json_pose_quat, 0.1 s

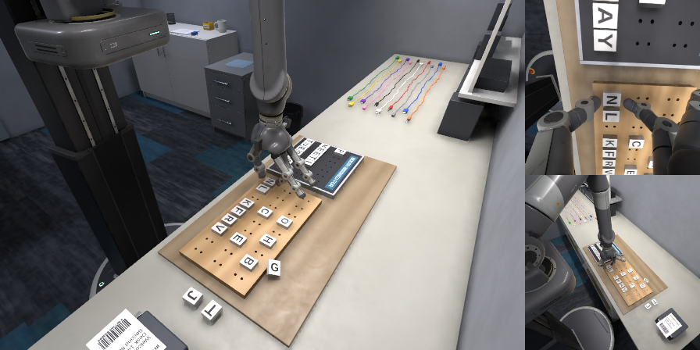R 459 141 839, 0 0 -100, 99 -17 0, 37, tips 0 -31 176, 30 125 157, 0 29 178, -30 123 159. Camera 755 -492 1373, -36 71 -60, 90 44 -2
{"arm": {"position": [0.459, 0.141, 0.839], "rotation": [0.000, 0.764, 0.645, -0.003], "gripper": 0.037, "thumb": [0.000, -0.031, 0.176], "index": [0.030, 0.125, 0.157], "middle": [0.000, 0.029, 0.178], "ring": [-0.030, 0.123, 0.159]}}

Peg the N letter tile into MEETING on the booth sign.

{"arm": {"position": [0.459, 0.140, 0.834], "rotation": [0.000, 0.762, 0.647, -0.002], "thumb": [0.000, -0.032, 0.175], "ring": [-0.030, 0.125, 0.157]}}
